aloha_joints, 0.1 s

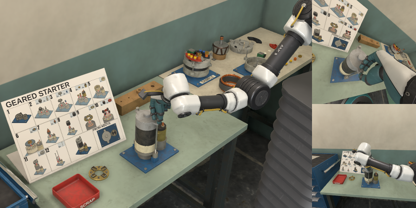R joints 39 -4 65 -42 -109 92, 527 -305 207, 0 0 -100, -21 -98 0, 12, tips 15 33 124, 24 60 125, 6 60 126, -10 41 66, -22 39 59. Torso joints 449. Base. Camera 1203 754 1107, -44 -70 -56, -86 50 5
[0.673, -0.068, 1.143, -0.728, -1.906, 1.607, 0.12, 0.015, 0.033, 0.124, 0.024, 0.060, 0.125, 0.006, 0.060, 0.126, -0.010, 0.041, 0.066, -0.022, 0.039, 0.059, 0.449, 0.000, 0.000, 0.000]

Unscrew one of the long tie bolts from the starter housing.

[0.660, -0.068, 1.164, -0.727, -1.896, 1.586, 0.05, 0.015, 0.037, 0.124, 0.024, 0.056, 0.125, 0.006, 0.054, 0.126, -0.010, 0.041, 0.066, -0.021, 0.039, 0.059, 0.449, 0.000, 0.000, 0.000]
